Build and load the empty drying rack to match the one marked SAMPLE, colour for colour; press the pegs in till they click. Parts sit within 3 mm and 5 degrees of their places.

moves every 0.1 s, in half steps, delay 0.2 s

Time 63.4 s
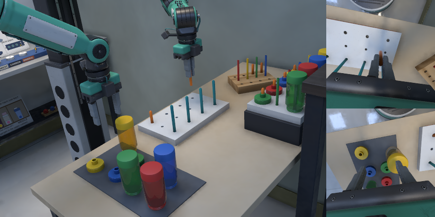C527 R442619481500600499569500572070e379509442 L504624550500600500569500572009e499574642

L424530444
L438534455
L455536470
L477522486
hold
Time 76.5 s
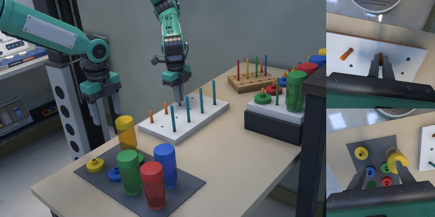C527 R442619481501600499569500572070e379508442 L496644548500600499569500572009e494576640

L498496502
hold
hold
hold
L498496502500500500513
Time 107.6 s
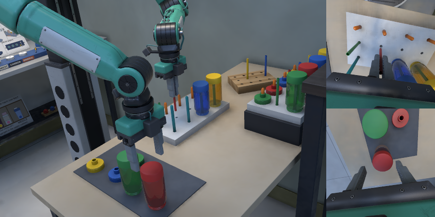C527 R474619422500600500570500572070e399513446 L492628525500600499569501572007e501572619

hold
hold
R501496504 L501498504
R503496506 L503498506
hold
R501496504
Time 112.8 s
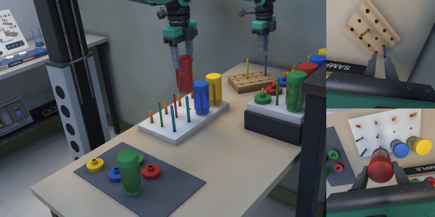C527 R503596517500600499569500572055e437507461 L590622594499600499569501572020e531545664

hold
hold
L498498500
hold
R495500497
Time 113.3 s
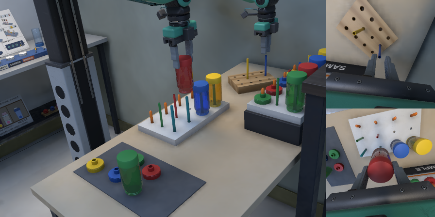C527 R503596517501600499569500572055e437507461 L590622594500600499569501572020e531545664

hold
hold
hold
hold
R498530498 L497512496
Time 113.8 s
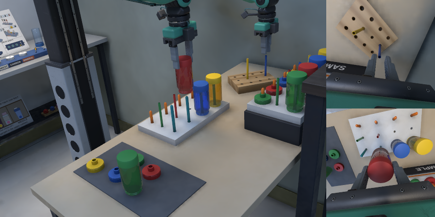C527 R503596516500600499569500572055e436507461 L590622594500600499569501572020e531545664

R499562496 L497530494
R499580496 L497550494
R499582496 L497560496
R496578499 L498550500
R496566501 L496530501
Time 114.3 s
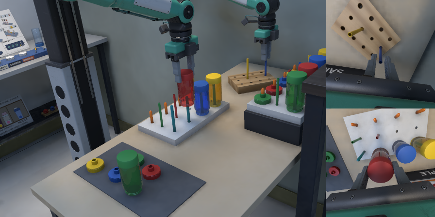C527 R503613515500600499569501572055e437517465 L590633593500600499569501572020e529549659

R496546501 L496512501
R498528498 L496502501
R498516500
R498510500
hold
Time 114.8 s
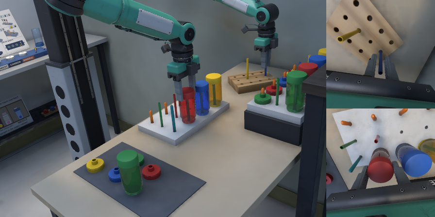C527 R503625516500600499569500572055e437524469 L590638593500600499569501572020e529550657

hold
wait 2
L497496496
L495496495
hold
hold
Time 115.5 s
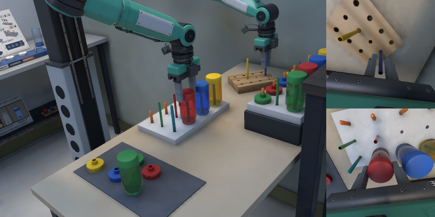C527 R503626516500600499569501572055e437524469 L590637593500600499569501572020e529551656

hold
R496500501500500500510 L498498500500500500480
R496500501500500500509
hold
hold
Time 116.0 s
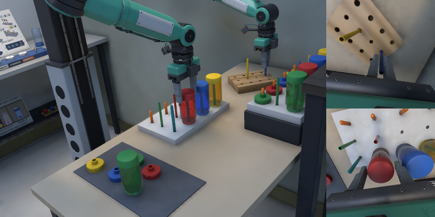C527 R503626516500600499569501572064e437524469 L590638593500600499569501572008e529551656

R498486498 L496484501
R498458498 L496458501
R496430499 L493430497e514476522
R493408495 L486412492e517470525
R483416477500500500506 L468412482
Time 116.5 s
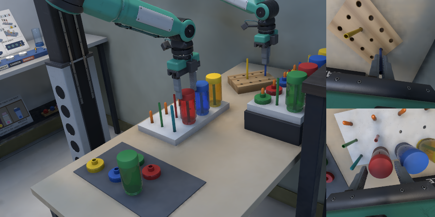C527 R503617515500600499569501572064e437519466 L590629592500600499569500572007e530548660

R464450442 L443428466
R449484414 L426446453
R443500405 L416460445
R443508405502500500500 L412470444
R445510407 L412478446
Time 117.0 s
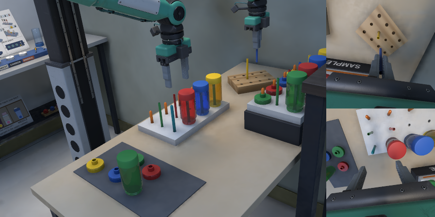C527 R493606499501600499569500572070e423510453 L574611583500600499569500572007e530546665

R446512409 L412480448500500500500
R446512409 L412480448
R446512409e443486479 L414478445
R444512409 L412478446
R446512409 L412480446
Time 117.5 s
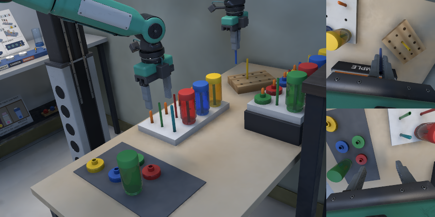C527 R479610473501600500569500572070e404507445 L550606568500600499569500572007e527552658

R446514409 L414480445
R446514409 L412480446
R446518411 L412482448
R452524420 L414488447e482522438
R461530438 L414498445e480522437
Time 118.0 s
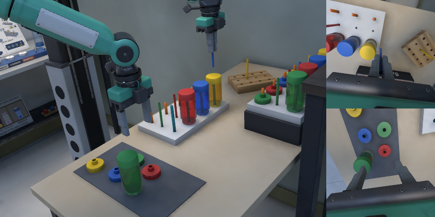C527 R464614447501600500569500572070e387505442 L526600552500600499569500572007e522559645

R476528460 L419518451
R491514483 L431546460
L452572473
L475590488
L494592499
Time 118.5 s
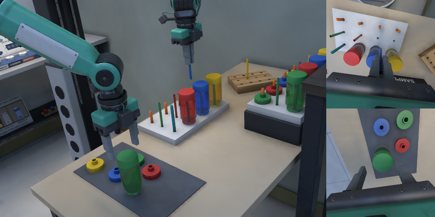C527 R458620437501600500569499572070e384508442 L506610539500600500569500572007e514566632

L501582504
L500556502
L498526502
hold
hold
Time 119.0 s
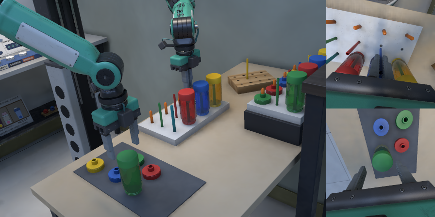C527 R458620437501600500569500572070e384508442 L505628538500600500569500572007e509569632

hold
hold
R501496504 L501498504
R501496506 L503498506
R501496506
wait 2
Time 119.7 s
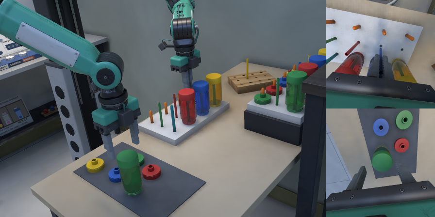C527 R458620438501600500569500572070e385507442 L506628539500600499569500572007e509569633

R501508506 L497516505
R503520507 L497532505
R503534506 L498532502
R501544504 L500522502
R499538504 L498520502
